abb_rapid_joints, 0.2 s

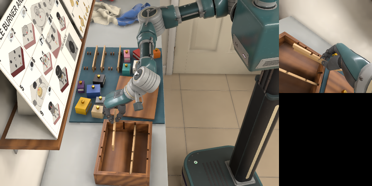R joints 76 10 -90 88 35 -90 94, 591 88 129, 6 -2 -100, 97 -25 6, 0, tips 15 39 124, 25 53 126, 7 54 125, -10 40 59, -20 37 57. Torso joints 744. Base. Camera 647 893 1043, -13 -70 -70, -98 19 0
MoveAbsJ [75.6,9.9,-89.9,87.8,35.5,-89.8,94.0], vmax, fine, tool0;
g_MoveTo 0.1;
Set_thumb [15.1,38.6,124.2];
Set_index [25.4,53.0,125.8];
Set_middle [7.2,54.4,125.3];
Set_ring [-10.2,40.4,59.2];
Set_little [-20.1,36.6,57.4];
Set_torso [744.3];
Set_base [0.0,0.0,0.0];

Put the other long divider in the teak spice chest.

MoveAbsJ [75.5,1.9,-90.1,81.6,35.3,-91.0,95.3], vmax, fine, tool0;
g_MoveTo 0.0;
Set_thumb [18.0,63.0,113.3];
Set_index [20.7,39.3,120.0];
Set_middle [5.5,42.6,119.1];
Set_ring [-10.4,40.5,59.2];
Set_little [-19.2,36.6,57.7];
Set_base [-0.1,0.0,0.0];
